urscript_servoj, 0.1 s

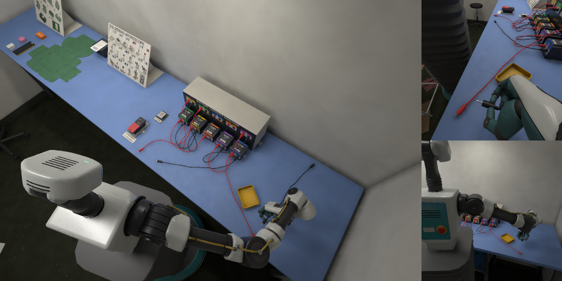R joints -3 67 65 102 -101 -73, 206 -557 73, -50 13 -86, 47 87 -15, 1, tips 18 34 106, 20 55 108, 7 44 66, -9 41 58, -21 40 53. Torso joints 442. Base. Camera -39 -392 1207, 46 17 -87, 31 -95 -3
servoj([-0.0448, 1.1732, 1.1339, 1.7882, -1.7613, -1.2744])
rq_move(253)
set_thumb([0.018, 0.034, 0.106])
set_index([0.020, 0.055, 0.108])
set_middle([0.007, 0.044, 0.066])
set_ring([-0.009, 0.041, 0.058])
set_little([-0.021, 0.040, 0.053])
set_torso([0.442])
set_base([0.000, 0.000, 0.0000])

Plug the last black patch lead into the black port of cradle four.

servoj([0.1031, 1.1922, 1.1621, 1.7115, -1.8361, -0.9731])
rq_move(255)
set_thumb([0.018, 0.036, 0.104])
set_index([0.020, 0.048, 0.104])
set_middle([0.007, 0.044, 0.064])
set_ring([-0.010, 0.041, 0.057])
set_little([-0.021, 0.040, 0.052])
set_base([0.000, 0.000, 0.0001])
